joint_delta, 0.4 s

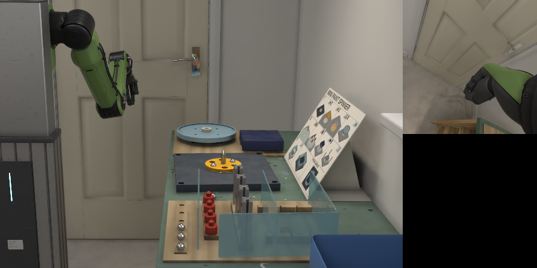R joints 27 12 96 -86 1, 604 -270 123, -2 -17 -98, 99 -11 0, 0, tips 15 42 124, 24 52 125, 6 52 125, -10 41 60. Torso joints 710. Base. Camera -1727 -537 627, 96 -2 -27, -1 -100 1

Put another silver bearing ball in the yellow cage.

R499501501500500500t500503499i499498499m500498499r500499501 B385500499
